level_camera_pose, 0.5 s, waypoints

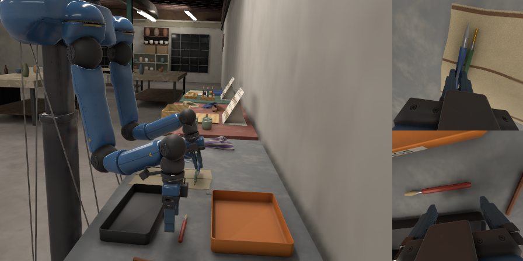R -56 485 925, 0 100 0, -5 0 -100, 94. L 28 482 1423, 25 97 -1, -97 25 5, 12. Base. Camera 1342, 1 22 98, 100 -4 0
R486621481500600500495500400094 L507621606525597499403525505012 B500500500

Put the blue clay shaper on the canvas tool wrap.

L500629606525597499403525505010
